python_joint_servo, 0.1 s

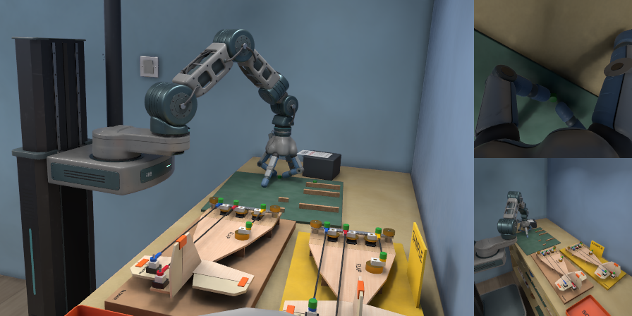R joints -7 -52 45 93 0 43 66, 450 384 801, 0 -1 -100, 99 -13 0, 19, tips 0 -19 128, 124 0 138, 0 19 128, -125 0 137. Torso joints 576. Base. Camera 848 -1126 1254, -34 91 -24, 93 35 4
arm.servo_j([-0.117, -0.903, 0.781, 1.615, 0.006, 0.754, 1.146])
arm.gripper.move(0.019)
arm.move_thumb(0.000, -0.019, 0.128)
arm.move_index(0.124, 0.000, 0.138)
arm.move_middle(0.000, 0.019, 0.128)
arm.move_ring(-0.125, 0.000, 0.137)
torso.move(0.576)
base.move(0.000, 0.000, 0.000)

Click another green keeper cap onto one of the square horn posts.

arm.servo_j([-0.111, -0.908, 0.779, 1.623, 0.001, 0.741, 1.148])
arm.gripper.move(0.010)
arm.move_thumb(0.000, -0.014, 0.128)
arm.move_middle(0.000, 0.014, 0.128)
arm.move_ring(-0.124, 0.000, 0.139)
